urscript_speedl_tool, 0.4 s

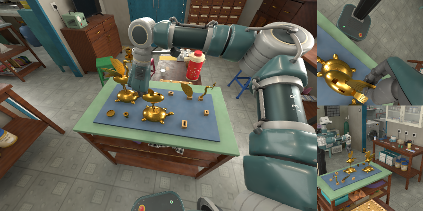R -62 333 382, -8 85 52, -18 50 -85, 0, tips 16 38 125, 24 52 126, 7 53 126, -10 43 56, -22 42 51. Base. Camera 585, 0 76 65, 100 0 0

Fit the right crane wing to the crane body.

speedl(in_tool([0.002, 0.010, 0.012, 0.02, 0.02, -0.06]), a=5)
rq_move(255)
set_thumb([0.000, 0.000, 0.000])
set_index([0.000, 0.000, 0.000])
set_middle([0.000, 0.000, 0.000])
set_ring([0.000, 0.000, 0.000])
set_little([0.000, 0.000, 0.000])
set_base([0.000, 0.000, 0.000])
